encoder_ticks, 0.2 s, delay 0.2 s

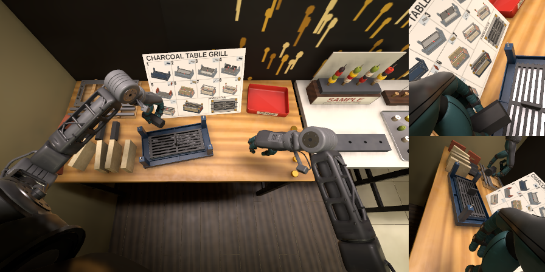R joints 47 20 -57 79 79 -72 -59, 515 3 163, 2 2 -100, -17 99 1, 20, tips 15 29 124, 24 65 125, 6 64 125, -10 40 66. L joints -14 42 12 119 41 -87 13, 393 411 172, -31 -2 -95, -95 -4 31, 29, tips 15 -24 124, 23 -68 126, 6 -68 125, -10 -43 56. Torso joints 724. Base. Head 35 66. Camera 208 34 825, 33 23 -91, 58 -81 0
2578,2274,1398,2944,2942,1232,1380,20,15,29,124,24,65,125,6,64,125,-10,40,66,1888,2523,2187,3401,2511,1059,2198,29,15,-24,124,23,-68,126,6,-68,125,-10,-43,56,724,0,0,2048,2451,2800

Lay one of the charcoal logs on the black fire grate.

2578,2274,1398,2944,2942,1232,1380,20,16,29,125,24,65,125,5,64,125,-10,40,66,2030,2386,2002,3357,2245,964,2568,14,16,-36,122,23,-61,124,6,-63,124,-10,-43,56,724,0,0,2048,2451,2800
